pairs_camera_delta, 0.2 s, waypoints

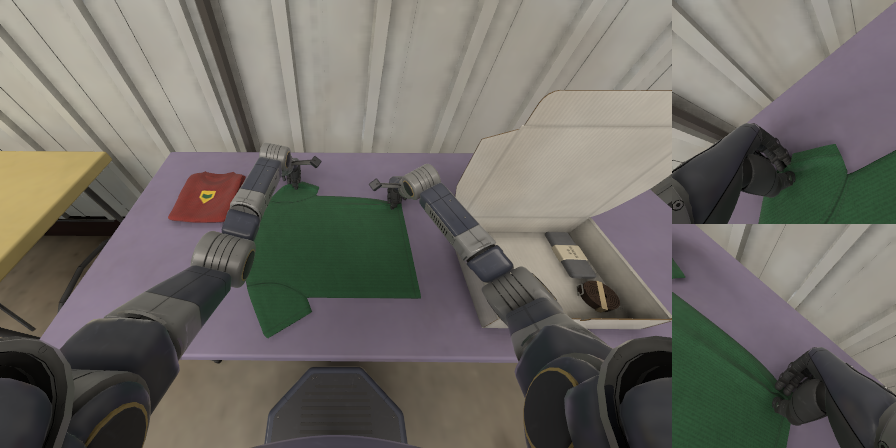R 187 -70 806, 0 59 81, 1 -81 59, 8, tips 15 33 125, 21 57 126, 4 57 126, -12 55 122, -28 59 110. L -141 -143 862, 0 59 81, -1 81 -59, 6, tips 15 -36 125, 21 -57 126, 4 -57 126, -12 -57 122, -28 -59 110. Base. Camera 611, 0 -61 -79

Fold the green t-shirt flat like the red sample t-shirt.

R: position x=+0 y=+6 z=+3 rotation rx=-0.2 ry=+0.1 rz=+0.0 grip=-8 thumb thumb_x=+0 thumb_y=+5 thumb_z=+0 index index_x=+0 index_y=-7 index_z=+0 middle middle_x=+0 middle_y=-6 middle_z=+0 ring ring_x=+0 ring_y=-5 ring_z=+0 little little_x=+0 little_y=-6 little_z=-1 | L: position x=-1 y=+5 z=+2 rotation rx=-0.3 ry=-0.1 rz=+0.0 grip=-6 thumb thumb_x=+0 thumb_y=-7 thumb_z=-1 index index_x=+0 index_y=+6 index_z=-1 middle middle_x=+0 middle_y=+6 middle_z=-1 ring ring_x=+0 ring_y=+6 ring_z=+0 little little_x=+1 little_y=+6 little_z=+0
